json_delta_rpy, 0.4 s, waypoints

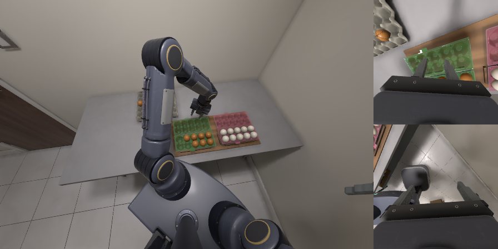R 326 -397 1156, 0 0 -100, 0 -100 0, 110. L 452 263 917, -7 22 -97, 30 -93 -23, 44. Base. Head 35 58. Camera 29 39 1567, 43 30 -85, 57 -82 0

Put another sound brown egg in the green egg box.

{"right": {"position": {"x": 0.0, "y": 0.3, "z": 0.2}, "rotation": {"roll": -0.1, "pitch": -0.1, "yaw": 0.0}}, "left": {"position": {"x": 2.2, "y": 155.4, "z": 0.4}, "rotation": {"roll": -0.2, "pitch": 0.1, "yaw": 11.0}}, "base": {"forward": 0.0, "left": 0.1, "turn_left": 0.0}, "head": {"pan": -0.1, "tilt": 0.0}}
